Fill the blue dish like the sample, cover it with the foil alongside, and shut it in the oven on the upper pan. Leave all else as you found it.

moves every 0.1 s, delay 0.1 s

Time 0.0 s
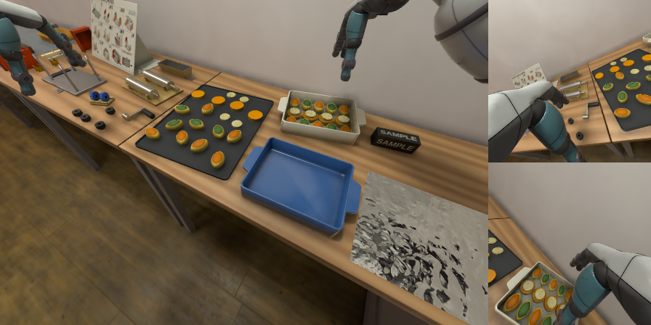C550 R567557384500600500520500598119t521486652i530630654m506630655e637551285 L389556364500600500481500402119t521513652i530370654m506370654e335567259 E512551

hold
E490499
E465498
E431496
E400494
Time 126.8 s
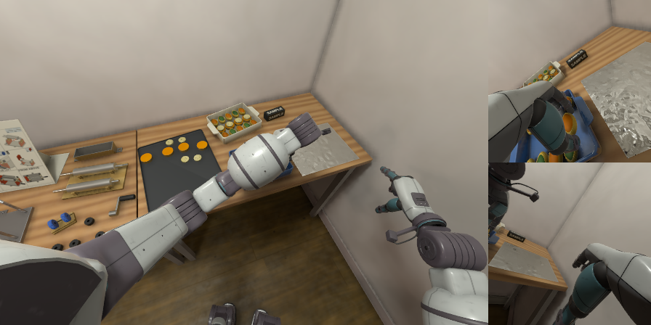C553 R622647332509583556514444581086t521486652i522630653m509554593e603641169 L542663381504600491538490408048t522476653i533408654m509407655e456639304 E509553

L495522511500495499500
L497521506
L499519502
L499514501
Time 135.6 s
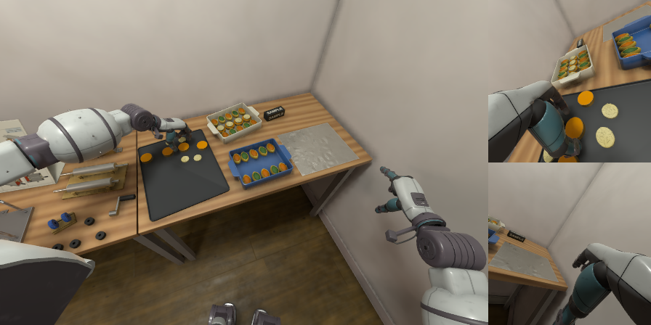C553 R622648332509583556514444581086t521486652i522630653m509554593e603641169 L426672405500600500442500419040t522484653i522401655m508446593e353583293 E509553

L500514500
L501508500
L500503500
hold
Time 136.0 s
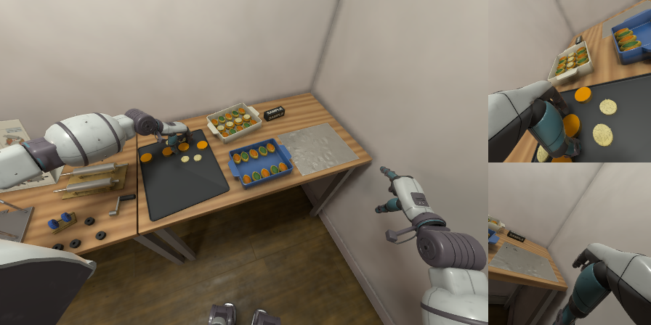C553 R622648332509583556514444581086t521486652i522630653m509554593e603641169 L426677405500600500442500418040t522484653i522401655m508446593e354586294 E509553

hold
Lt500498500i500502500
Lt500495500i500505500
hold
Lt500496500i500505500
Lt500496500i500505500
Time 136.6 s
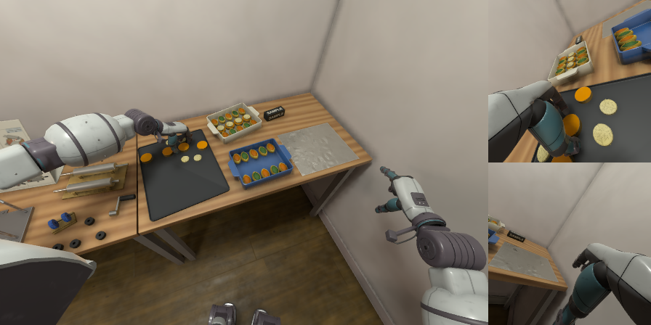C553 R622648332509583556514444581086t521486652i522630653m509554593e603641169 L426677405500600500442500418034t522480653i522405655m508446593e354586294 E509553

Lt500496500i500505500
Lt500496500i501505500
Lt500501500i500501500
Lt500497499i500503499m500500498
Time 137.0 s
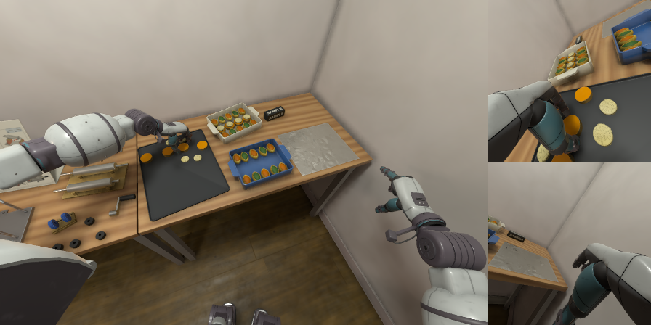C553 R622648332509583556514444581086t521486652i522630653m509554593e603641169 L426677405500600500442500418029t521477653i522410655m508446593e354586294 E509553

Lt500496499i500504499m500501496
L500498500t500494499
L500488500i500504500m500500496
L501476500m500500496
